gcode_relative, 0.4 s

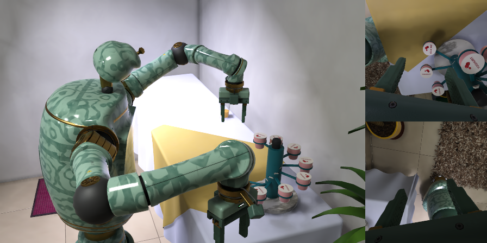R 418 -448 310, 0 -2 -100, -79 -62 1, 66. L 506 211 306, 0 -1 -100, 99 -12 0, 66. Base. Camera 313 -1125 928, 0 90 -43, 100 -1 -2

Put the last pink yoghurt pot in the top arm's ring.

M2
